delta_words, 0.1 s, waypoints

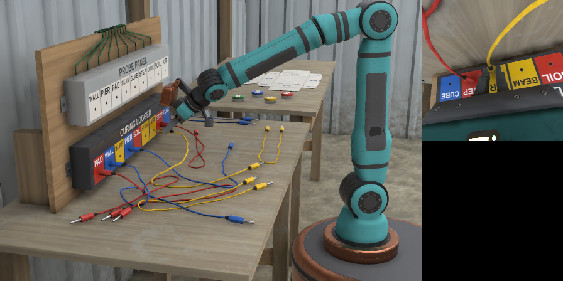R -151 561 1928, -68 71 20, -28 0 -96, 15. Camera 637, 0 30 95, 100 1 0

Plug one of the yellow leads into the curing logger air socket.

R left 4 away 1 tipaway 0 close 8
